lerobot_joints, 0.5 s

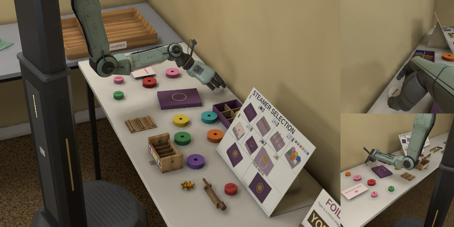R joints 7 3 87 -41 -53 111, 648 -172 55, 67 0 -74, 0 -100 -1, 38, tips 19 17 148, 20 95 150, 8 52 90, -13 49 79. Torso joints 736. Base. Camera -875 -1869 1390, 49 67 -55, 80 -59 0
{"j1.pos": 7.1, "j2.pos": 3.4, "j3.pos": 87.3, "j4.pos": -41.1, "j5.pos": -53.4, "j6.pos": 111.5, "grip.pos": 33, "thumb_x.pos": 19.3, "thumb_y.pos": 17.1, "thumb_z.pos": 148.5, "index_x.pos": 19.6, "index_y.pos": 95.4, "index_z.pos": 149.9, "middle_x.pos": 8.2, "middle_y.pos": 52.4, "middle_z.pos": 89.7, "ring_x.pos": -13.1, "ring_y.pos": 48.6, "ring_z.pos": 79.2, "t1.pos": 736.0, "forward.pos": 0.0, "left.pos": 0.0, "turn_left.pos": 0.0}

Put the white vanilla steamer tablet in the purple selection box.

{"j1.pos": 7.0, "j2.pos": 4.9, "j3.pos": 80.7, "j4.pos": -43.9, "j5.pos": -49.7, "j6.pos": 116.0, "grip.pos": 33, "thumb_x.pos": 19.4, "thumb_y.pos": 16.8, "thumb_z.pos": 148.5, "index_x.pos": 19.6, "index_y.pos": 95.6, "index_z.pos": 149.9, "middle_x.pos": 8.2, "middle_y.pos": 52.5, "middle_z.pos": 89.8, "ring_x.pos": -13.1, "ring_y.pos": 48.6, "ring_z.pos": 79.3, "t1.pos": 736.0, "forward.pos": -0.1, "left.pos": 0.0, "turn_left.pos": 0.0}
